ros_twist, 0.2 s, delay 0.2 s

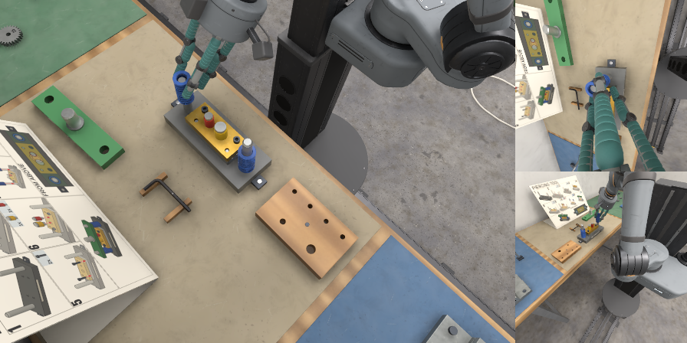R -120 -415 992, -17 -46 -87, -65 71 -25, 37. Base. Camera 243 -643 1564, -24 31 -92, 71 70 5

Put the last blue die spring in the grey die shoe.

twist: {linear: {x: -0.002, y: -0.001, z: -0.065}, angular: {x: 0.00, y: 0.00, z: 0.00}}
gripper: {position: 0.000}
cmd_vel: {linear: {x: 0.000, y: 0.000}, angular: {z: 0.00}}
